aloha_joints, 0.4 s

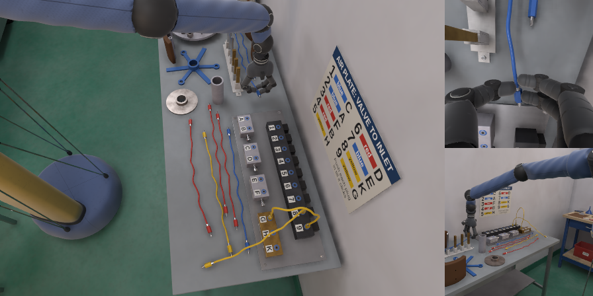R joints 51 82 -85 53 -59 13 133, 442 -1062 51, -1 -2 -100, 37 -93 2, 4, tips 0 -16 159, 15 7 160, -15 15 160. Torso joints 900. Base. Camera -385 -1089 1041, 46 11 -88, 20 -98 -1
[0.899, 1.436, -1.488, 0.929, -1.033, 0.233, 2.321, 0.03, 0.000, -0.016, 0.159, 0.015, 0.007, 0.160, -0.015, 0.015, 0.160, 0.900, 0.000, 0.000, 0.000]

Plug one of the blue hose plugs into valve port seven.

[0.916, 1.591, -1.422, 1.145, -1.043, 0.127, 2.454, 0.00, 0.000, -0.012, 0.158, 0.015, 0.004, 0.159, -0.015, 0.013, 0.159, 0.900, 0.000, 0.000, 0.001]
